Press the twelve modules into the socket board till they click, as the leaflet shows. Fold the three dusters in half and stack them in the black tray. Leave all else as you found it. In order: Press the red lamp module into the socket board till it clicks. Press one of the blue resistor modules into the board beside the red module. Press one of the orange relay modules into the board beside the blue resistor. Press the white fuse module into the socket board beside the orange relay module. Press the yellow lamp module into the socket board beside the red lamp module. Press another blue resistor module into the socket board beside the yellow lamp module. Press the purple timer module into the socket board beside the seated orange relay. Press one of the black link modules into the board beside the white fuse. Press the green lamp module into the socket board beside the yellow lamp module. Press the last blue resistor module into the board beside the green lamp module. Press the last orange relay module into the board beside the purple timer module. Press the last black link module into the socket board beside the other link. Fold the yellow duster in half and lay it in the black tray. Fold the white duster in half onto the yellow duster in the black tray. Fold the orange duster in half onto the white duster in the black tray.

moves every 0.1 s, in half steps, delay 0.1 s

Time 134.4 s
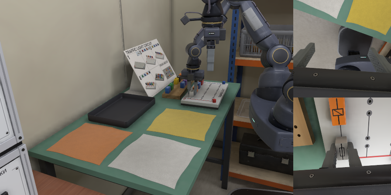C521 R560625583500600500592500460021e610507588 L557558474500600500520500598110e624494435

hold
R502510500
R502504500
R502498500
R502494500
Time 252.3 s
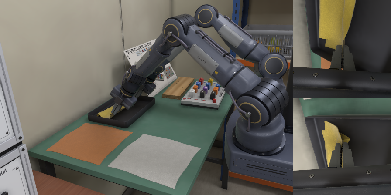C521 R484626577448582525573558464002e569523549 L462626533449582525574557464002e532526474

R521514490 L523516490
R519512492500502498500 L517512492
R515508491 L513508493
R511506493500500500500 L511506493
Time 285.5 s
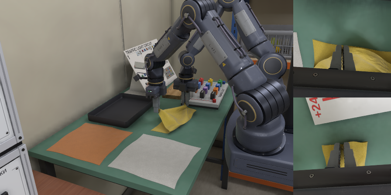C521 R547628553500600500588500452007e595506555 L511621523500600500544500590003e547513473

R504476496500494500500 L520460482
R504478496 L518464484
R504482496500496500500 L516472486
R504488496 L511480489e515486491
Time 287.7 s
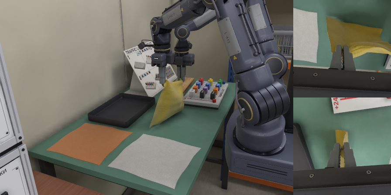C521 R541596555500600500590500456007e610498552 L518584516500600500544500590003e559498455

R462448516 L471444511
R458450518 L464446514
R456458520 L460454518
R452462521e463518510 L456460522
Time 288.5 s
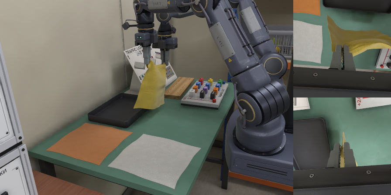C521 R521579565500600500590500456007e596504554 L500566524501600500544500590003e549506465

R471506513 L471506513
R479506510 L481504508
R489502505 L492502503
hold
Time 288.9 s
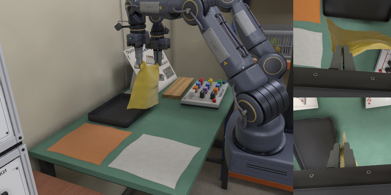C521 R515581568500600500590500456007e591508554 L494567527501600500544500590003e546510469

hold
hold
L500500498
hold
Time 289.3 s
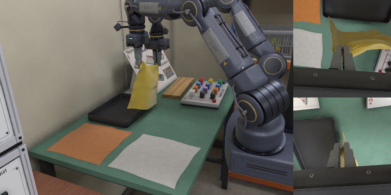C521 R515581569500600500590500456007e591508554 L494567528500600500544500590003e546510469

hold
L502498498
hold
hold
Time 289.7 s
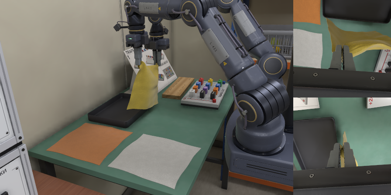C521 R515581569500600500590500456007e591508554 L494568528500600500544500590003e546511469

hold
hold
hold
hold
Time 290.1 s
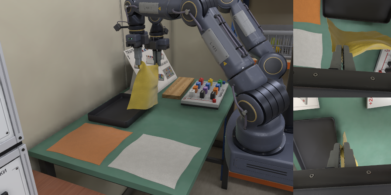C521 R515581569500600500590500456007e591507554 L494568528500600500544500590003e546511469

hold
hold
hold
hold
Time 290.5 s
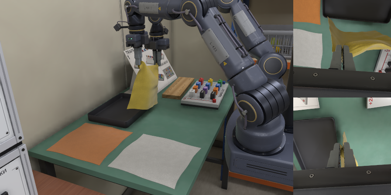C521 R515581569500600500590500456007e591507554 L494568528500600500544500590003e546511469

hold
hold
hold
hold
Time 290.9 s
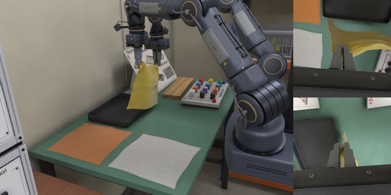C521 R515581569500600500590500456007e591507554 L494568528500600500544500590003e546511469

hold
hold
hold
hold
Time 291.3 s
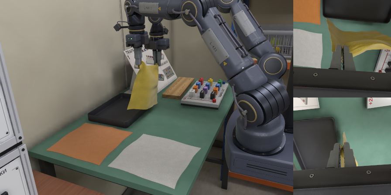C521 R515581569500600500590500456007e591507554 L494568528500600500544500590003e546511469

hold
hold
hold
R504500496 L507500495
R509500493 L511502493
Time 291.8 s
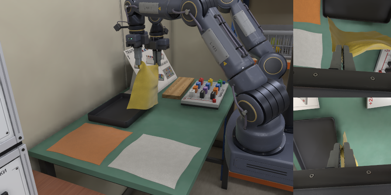C521 R515581569500600500590500456007e591507554 L494568528500600500544500590003e546511469

R515502491 L517502492
R517504490 L519504490
R521506490 L524508486
R523508488 L528512485
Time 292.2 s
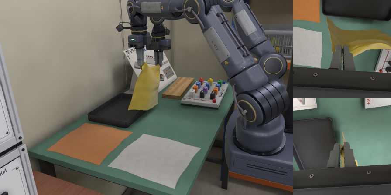C521 R517581567500600500590500456007e593506554 L497569526500600500544500590003e548508467

R527512487 L532516483
R528514485 L532518483
R530518485 L534524481
R532522483 L536528482
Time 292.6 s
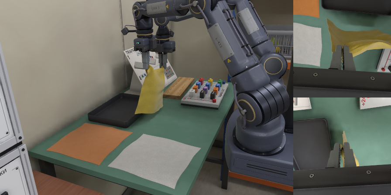C521 R522584565500600500590500456007e597504554 L502572523500600500544500590003e551504462

R532524483 L538532480
R530524485 L536532482
R530526485 L536532482
R532528485 L536532482
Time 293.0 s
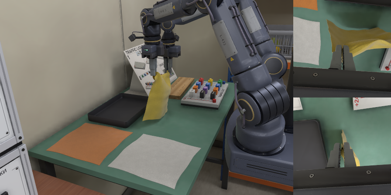C521 R529590561500600500590500456007e602502553 L511580519500600500544500590003e555500457

R532528485 L538532482
R530526485 L536532482
R530526483 L536532482
R530526483 L536532482
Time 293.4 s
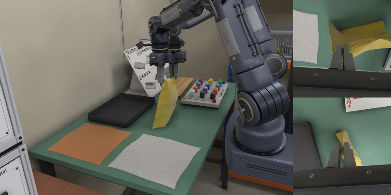C521 R534595559500600500590500456007e604501553 L517586516500600500544500590003e558498455

R530526485 L536532480
R530526485 L536532480
R530526485 L536532482e516494500
R532526483 L538534482e516496502
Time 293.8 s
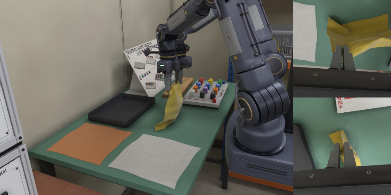C521 R541602555500600500590500456007e607500553 L525594512500600500544500590003e561497453

R532526485 L536534482
R530526485 L536534482
R530526485 L534534481
R532528483 L536534482
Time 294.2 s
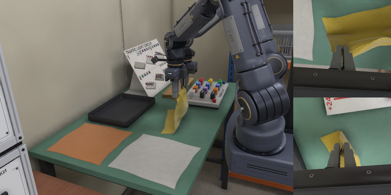C521 R547608553500600500590500456007e608499552 L533601508500600500544500590003e563496453

R530528485 L534534483
R530528485 L534536483
R528528485 L534536481
R528530485 L536534482
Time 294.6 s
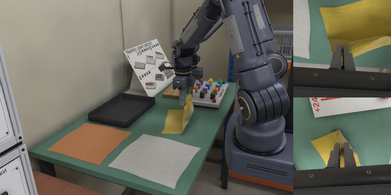C521 R552613550500600500590500456007e608499552 L539608506500600500544500590003e564496454

R527530487 L534534483
R525530487 L534534483
R525530487e487506505 L536536482
R525530487e485506505 L536534482
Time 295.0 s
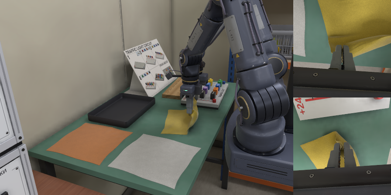C521 R558620547500600500590500456007e606499552 L546616502500600500544500590003e565496456

R525528487e486506503 L532532483
R523524488 L528528485
R521522488 L525524487
R519518490 L523520488
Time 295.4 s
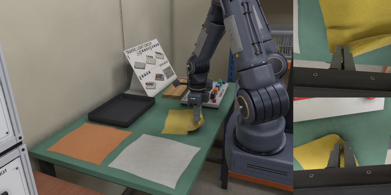C521 R563626545500600500590500456007e603501552 L552623499500600500544500590003e567497460

R517514490 L519518490
R515512493 L517516490
R511510493 L515512491
R509506495 L511508493
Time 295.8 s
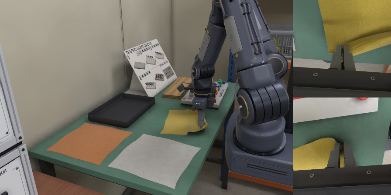C521 R566630543500600500590500456007e601501551 L557627497500600500544500590003e568499464

L506504497
hold
hold
hold
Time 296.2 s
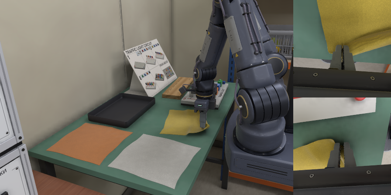C521 R567631543500600500590500456007e600501551 L558628496500600500544500590003e568499464

hold
R511494493 L504494496
R519490490 L509488495
R528486485 L513484491
R532484483 L515482491
R536482482 L515480491
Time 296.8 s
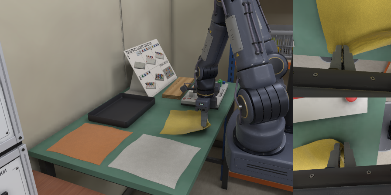C521 R570629541500600500590500456007e603500550 L559626496500600500544500590003e570498462

R536482484 L515480491
R530484485 L513482493
R523488488 L511486493
R513492491 L507492495
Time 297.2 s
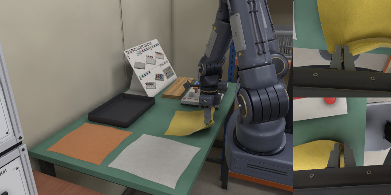C521 R577626538499600500590500456007e611497548 L562622494500600500544500590003e572495458

hold
hold
hold
hold
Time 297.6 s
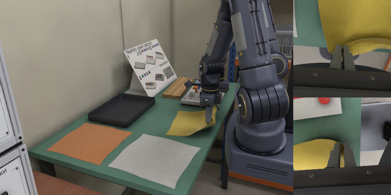C521 R579625537500600500590500456007e613496548 L563621494500600500544500590003e573495456

hold
hold
R502500498500500500540 L500498498500500502540
R502500498500500500540 L500498498500500502540
R502498498500500500540 L502500498500500500540
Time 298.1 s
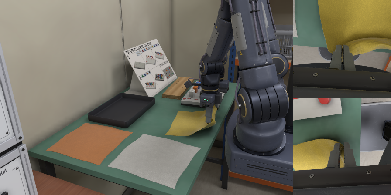C521 R579625537500600500590500456007e612496548 L562621494500600500544500590003e573495456

R502498498500500500540 L502500498500500500540
R500498498502500500535 L502500500500500500538
hold
hold
